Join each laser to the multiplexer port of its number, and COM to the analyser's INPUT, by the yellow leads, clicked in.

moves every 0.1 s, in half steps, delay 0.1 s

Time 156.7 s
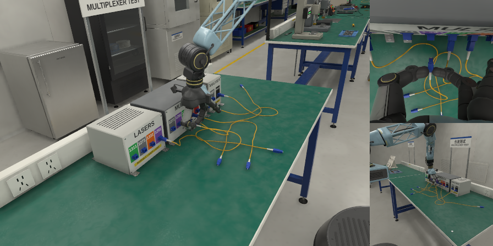C527 R500634496498599511558493581006t500483656i530626655m500512659r470626655e586492520

hold
R488508508
R473516517
R464514522
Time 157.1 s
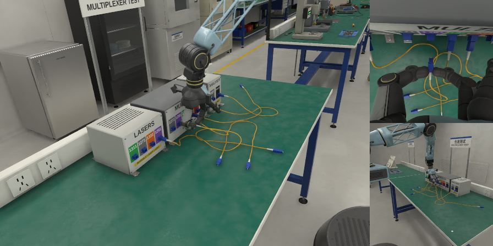C527 R499635497498599511558493581006t500483656i530626655m500512659r470626655e585494520

R465504521
R475498515
R483500512
R488500508
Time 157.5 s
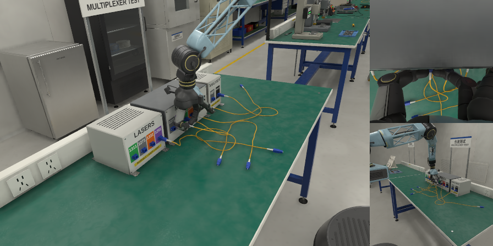C527 R493636501498599511558493581006t500483656i530626655m500512659r470626655e584499520

R489500507
hold
hold
hold
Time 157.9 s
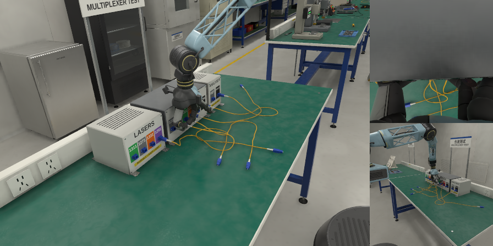C527 R492636502498599511558492581006t500483657i530626655m500512659r470626655e584500520

R491498505502502504500
R485500509
R484500510502504507500
R483502512502504507500
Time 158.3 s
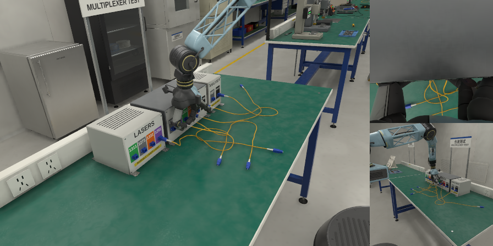C527 R491636502497599512560492580006t500483657i530626655m500512660r470626655e583499519

R481502513
R479502514
R481502513
hold
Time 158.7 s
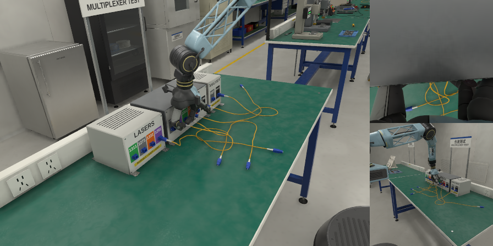C527 R490636502495599513561492579006t500483657i530626655m500512660r470626655e583499519

R488502508
R495502503
R500502500
R504502498
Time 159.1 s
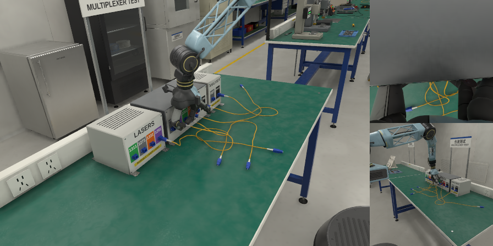C527 R490636502494599514561493579006t500483657i530626655m500512660r470626655e583498519

R504502498
hold
hold
Rt500511494m500481489
Rt500499500m500499500
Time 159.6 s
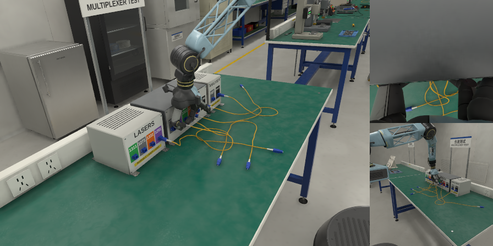C527 R490636502494599513561493579006t500483657i530626655m500512660r470626655e583498519

Rm500500501
Rm500500499
Rt500500499m500500499
Rt500499500m500501499
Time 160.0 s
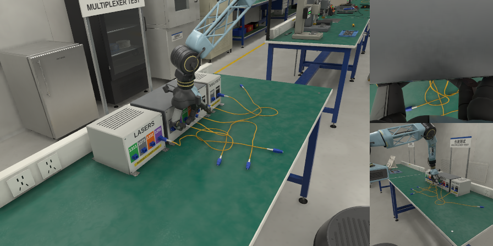C527 R491636502494599513561493579010t500481657i530626655m500514660r470626655e584498519

Rt500495499m500504499
Rt500492500i500499501m500509499r500499501
Rm500510500
Rt500498501m500506500
Rt500501501i500499501m500504501r500499501
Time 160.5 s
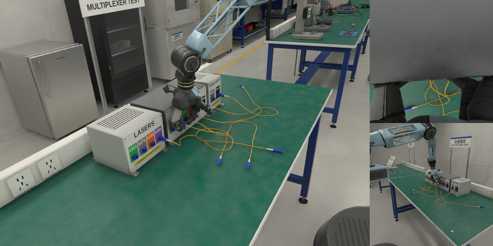C527 R491636502494599513561493579024t500474657i530626656m500521659r470626656e584498519

hold
R505496497
R517486488500498500500
R529476477499488504500m500500501
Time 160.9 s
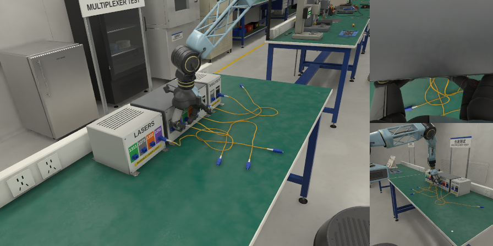C527 R492636501494599513561493579025t500476658i530625657m500524660r470625657e584496519

R539468468498470509500m500498500
R542468462500454518500
R540470458503444528500
R538472453505438532500
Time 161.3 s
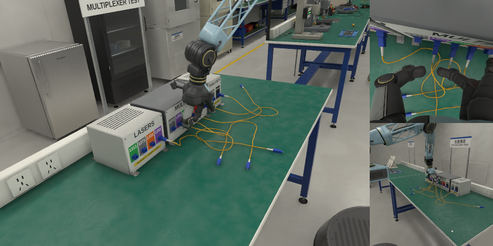C527 R499629494479597510537498593023t500476658i530625657m500522660r470625657e591483521

R538476451510436526500e523418462
R536480449516434518500e507420431
R535486444519432508500e499438432
R537492442524430499500e498462449
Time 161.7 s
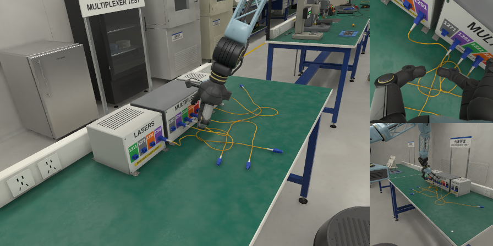C527 R506625483462592505491491599023t500476658i530625657m500522660r470625657e594467511

R537502445527428496500e493478461
R534510445525428495500e493492474
R532516448520434491500e487498474
R529520454517442485500e484500469
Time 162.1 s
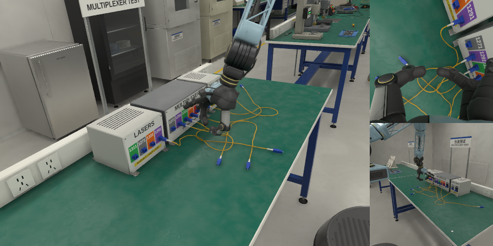C527 R513626472464593502445477580023t500476658i530625657m500522660r470625657e593465505

R522520464511454483500e484508485
R517520473507464482500e490528518
R514520483501472483500e497544552
R511518486501474483500e500558567
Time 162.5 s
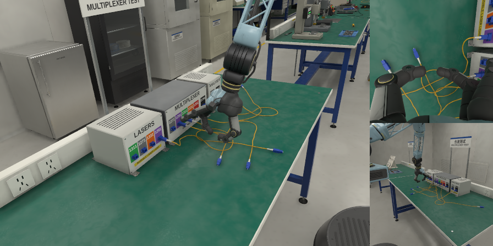C527 R517630466474597498423480560023t500476658i530625657m500522660r470625657e590469506

R510518485501474483500e499566571
R511528480498470480500e494578567
R511542480495462478500
R511550483495466481500
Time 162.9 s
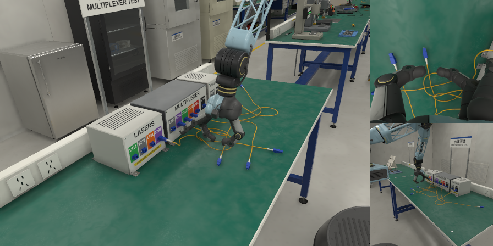C527 R520636462489599493410492542023t500476658i530625657m500522660r470625657e589484519

R507548488499480489500
R504534495500492497500
hold
hold
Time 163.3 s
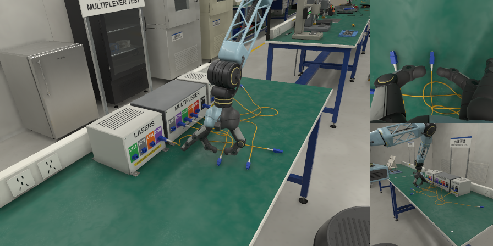C527 R521643460494599491406497533023t500476658i530625657m500522660r470625657e587493521

R500500500
hold
hold
hold
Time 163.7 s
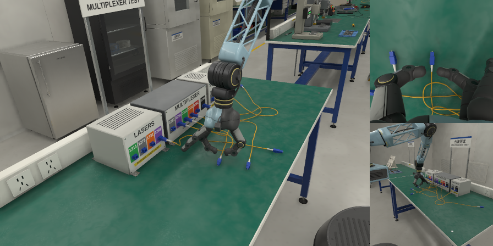C527 R521643460494599491406497533023t500476658i530625657m500522660r470625657e587493521

R494512495503502500500
R489524488504504501500
R490530490
R495524496
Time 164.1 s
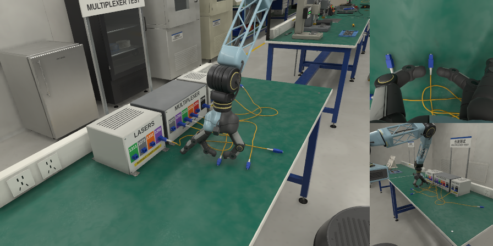C527 R519647459494600493406496535023t500476658i530625657m500522660r470625657e584495518

R502518501
R500514500
hold
R500504500
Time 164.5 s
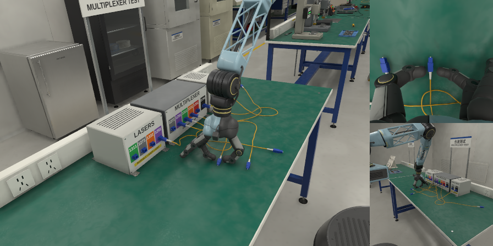C527 R519650459494600493406496535023t500476657i530625657m500522660r470625657e583497518

Rt500500501
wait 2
Rt500502501m500497500
Rt500504501m500495500
hold
Rt500503501m500495500
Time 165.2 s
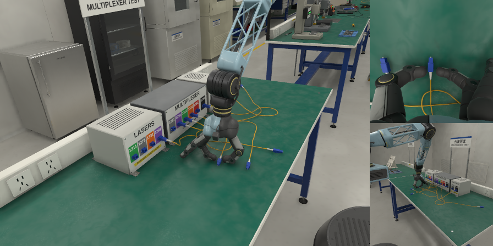C527 R519650459494600493406497535017t500479657i530625657m500519660r470625657e583497518

Rt500503501m500495500
Rm500495500
Rt500503501m500495500
Rt500506497i500497503m500488493r500498502
